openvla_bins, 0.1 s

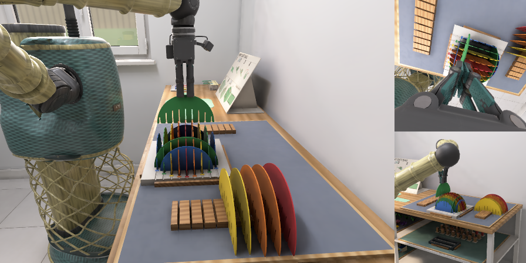R -35 -120 695, 1 93 38, 5 38 -92, 2. Camera 364, -1 -93 -38

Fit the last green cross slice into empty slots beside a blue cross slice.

128 135 130 128 127 128 0
